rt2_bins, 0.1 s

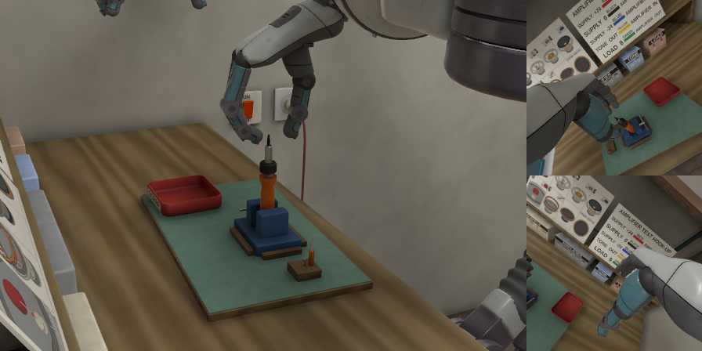R 535 -450 315, 0 0 -100, 100 0 0, 119, tips 21 -14 152, 30 130 154, 6 130 155. L 487 -207 178, -1 0 -100, -97 24 1, 37, tips 21 -29 153, 33 -89 156, 9 -82 152. Camera 963 510 451, -51 -78 -37, -84 54 2

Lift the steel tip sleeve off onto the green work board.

0 128 128 128 128 128 128 0 128 128 128 128 128 128 128 128 128 128 128 128 128 128 128 103 128 139 126 124 119 126 129 132 112
